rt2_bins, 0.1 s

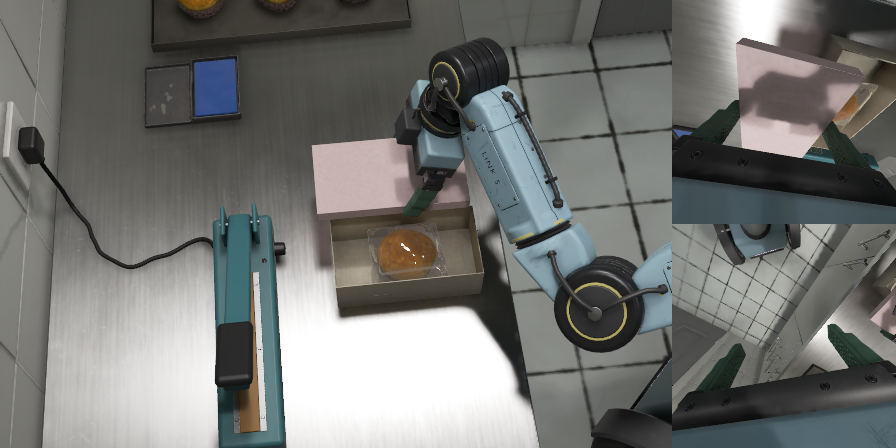R 414 83 298, 0 0 -100, 0 100 0, 110. L 518 403 101, 23 23 -95, -71 71 0, 105. Camera 89 968 1245, 35 -34 -87, -76 -65 -5

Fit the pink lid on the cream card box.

0 128 128 128 128 128 128 0 115 138 127 126 129 129 22
